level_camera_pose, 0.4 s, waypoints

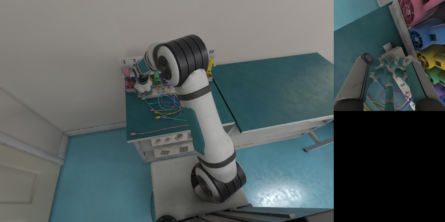R -149 701 620, -9 97 22, 94 0 35, 24, tips 0 -22 143, 16 -5 142, 12 17 142, -10 14 142, -21 -7 142. Base. Head -10 56. Camera 756, 0 83 56, 100 0 0
R463675405491597522594500535024t500500500i500500500m500500500r500500500l500500500 B500500500 E500500

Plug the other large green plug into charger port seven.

R463668402491597522594500535044t500492504i513496505m506507505r492510505l492497505
